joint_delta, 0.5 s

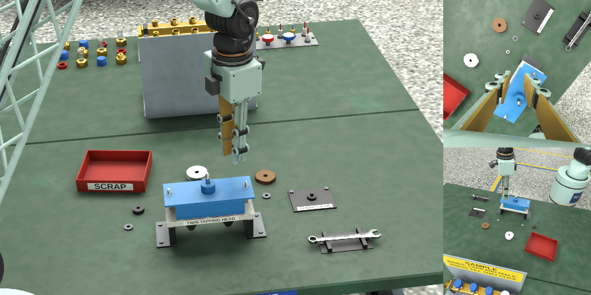R joints 85 33 109 0 39 19, 94 -708 201, 0 1 -100, -97 25 0, 33. Torso joints 156. Base. Camera -879 233 1137, 60 -56 -57, -69 -72 -3

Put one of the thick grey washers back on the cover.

R507593414499483280501 B500500500
